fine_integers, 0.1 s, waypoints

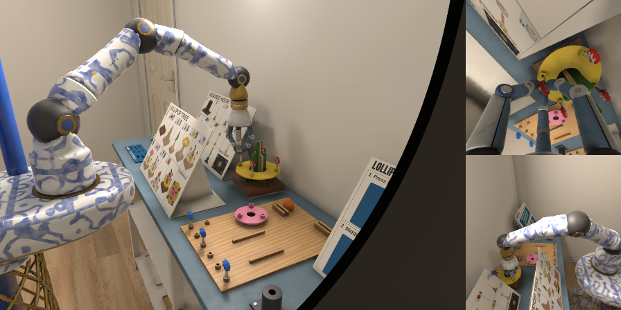R 617 79 942, 3 0 -100, 43 -90 2, 13, tips 0 -15 146, 12 7 147, -13 7 147. Base. Camera 90 -862 1345, 44 82 -37, 88 -47 0
61742,7887,94225,30548,6854,474,1279,0,-1478,14627,1199,701,14664,-1270,703,14660,0,0,0

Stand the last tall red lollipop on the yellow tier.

61584,7764,94042,31091,6721,990,0,0,-1188,14503,702,449,14446,-860,517,14477,34,47,-7
